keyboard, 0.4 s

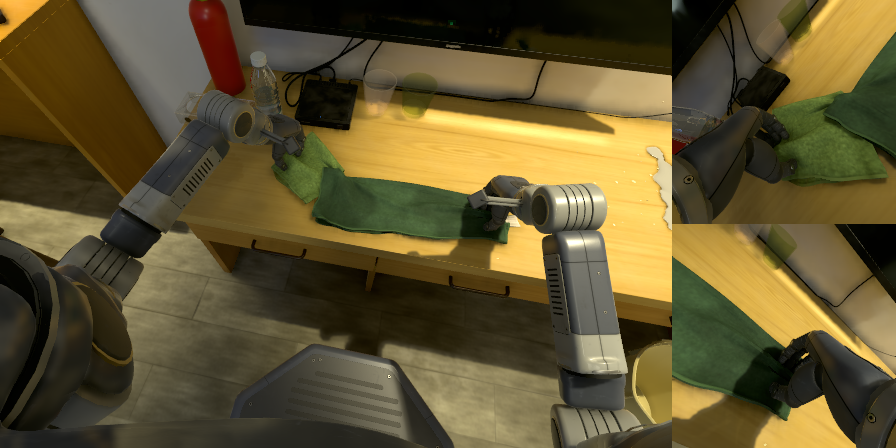R 311 587 362, 1 100 1, 13 -1 99, 32, tips 17 22 124, 22 69 125, 4 69 125, -13 65 122, -28 67 109. L -103 586 512, 0 100 1, -50 1 -87, 36, tips 15 -23 124, 20 -71 125, 3 -76 125, -13 -71 122, -28 -72 109. Camera 1104, 0 86 50, 100 0 0

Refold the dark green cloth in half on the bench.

R> d40 s9 e1 L> d52 w12 e10 z2 ring 0 1 0
